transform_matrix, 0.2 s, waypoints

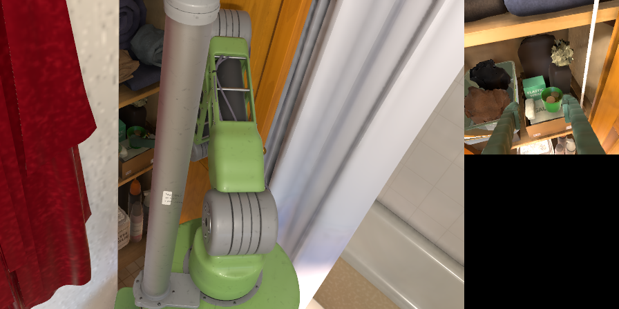R 684 224 827, 64 50 -58, 62 -79 0, 80. Camera -445 142 1930, 70 -13 -70, 0 -98 18
matrix: 0.460 0.616 0.639 0.684 0.361 -0.788 0.499 0.224 0.811 0.001 -0.585 0.827; gripper: 0.080

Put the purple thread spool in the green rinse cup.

done
